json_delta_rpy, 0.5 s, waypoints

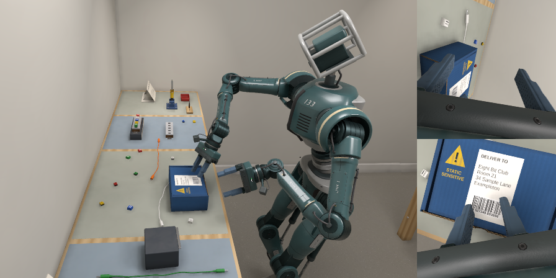R 524 -24 113, 46 24 -85, 47 -88 1, 39. L 441 142 164, 95 1 -32, 32 1 95, 90. Base. Camera 676 1174 906, -14 -88 -46, -99 13 6

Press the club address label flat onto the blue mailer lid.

{"right": {"position": {"x": 3.0, "y": -78.5, "z": 68.1}, "rotation": {"roll": 1.3, "pitch": -2.0, "yaw": -8.4}, "grip": 0.81}, "left": {"position": {"x": -0.1, "y": -0.3, "z": 0.3}}, "base": {"forward": -0.1, "left": 0.0, "turn_left": 0.0}}
